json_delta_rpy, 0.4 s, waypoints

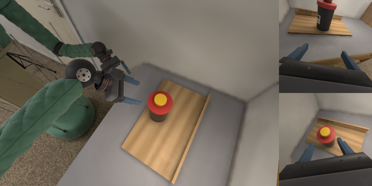R 908 -33 272, 71 23 -67, 31 -95 0, 76. L 752 128 97, 75 -50 -43, -56 -83 0, 110. Camera 1010 -262 719, -18 45 -88, 96 26 -6

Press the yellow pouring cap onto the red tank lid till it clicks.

{"right": {"position": {"x": -13.1, "y": -4.3, "z": 7.3}, "rotation": {"roll": -0.1, "pitch": 0.3, "yaw": 0.0}}, "left": {"position": {"x": 0.7, "y": -0.1, "z": -0.5}}}
